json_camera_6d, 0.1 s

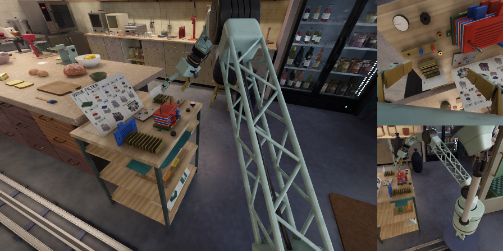R -108 -239 1116, -53 58 61, -64 19 -74, 176. Base. Head -16 37. Camera 1465, 0 -80 -60
{"arm": {"position": [-0.108, -0.239, 1.116], "rotation": [0.550, 0.790, -0.272, -0.642, 0.191, -0.743], "gripper": 0.176}, "base": [0.000, 0.000, 0.000], "head": [-0.286, 0.643]}

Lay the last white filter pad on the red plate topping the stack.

{"arm": {"position": [-0.105, -0.250, 1.132], "rotation": [0.590, 0.799, -0.117, -0.559, 0.300, -0.773], "gripper": 0.176}, "base": [0.000, 0.000, 0.000], "head": [-0.284, 0.643]}
